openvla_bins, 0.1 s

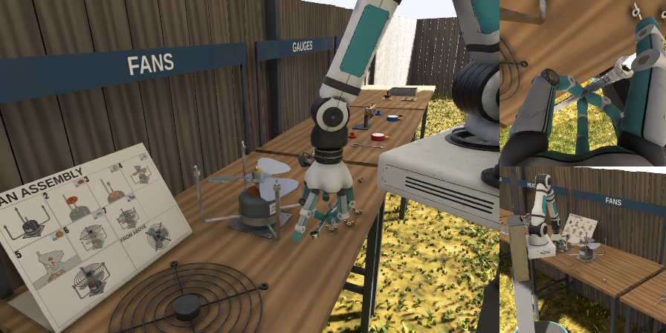R 179 125 783, 6 94 35, 87 12 -47, 10, tips 0 -14 133, 102 -33 137, 8 10 132, -8 10 132, -102 -33 138. Base. Camera 526, -6 -94 -35

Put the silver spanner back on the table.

131 143 136 128 128 128 10 128 128 128 128 128 128 128 128 128 128 128 128 128 128 128 128 128 128
